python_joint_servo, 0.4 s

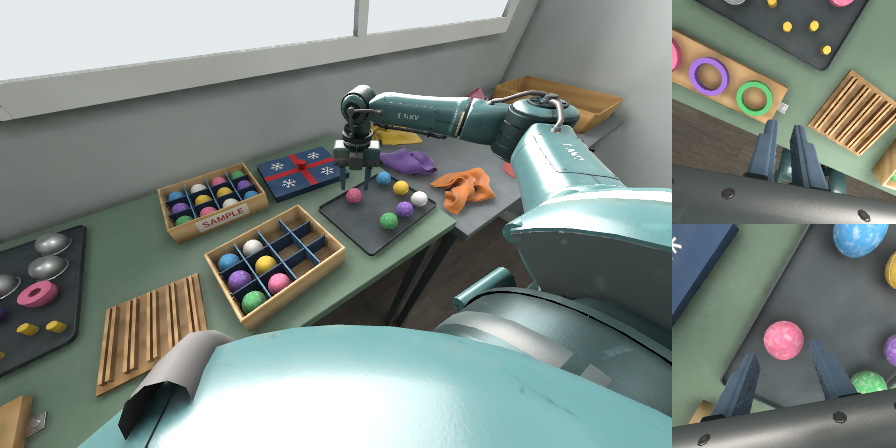R joints 86 55 -90 87 -92 88 -113, 505 -328 67, -1 -1 -100, -56 -83 2, 52. L joints 127 78 -107 112 -76 105 -126, 370 379 224, 0 0 -100, 33 -94 0, 15. Torso joints 409. Base. Head -29 48. Camera 98 -39 456, 58 -33 -74, -49 -87 0
right.servo_j([1.507, 0.954, -1.572, 1.523, -1.608, 1.533, -1.980])
right.gripper.move(0.052)
left.servo_j([2.215, 1.354, -1.871, 1.947, -1.319, 1.830, -2.200])
left.gripper.move(0.015)
torso.move(0.409)
base.move(0.000, 0.000, 0.000)
head.move(-0.514, 0.837)

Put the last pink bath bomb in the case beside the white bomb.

right.servo_j([1.453, 0.948, -1.588, 1.517, -1.636, 1.474, -1.976])
head.move(-0.512, 0.837)
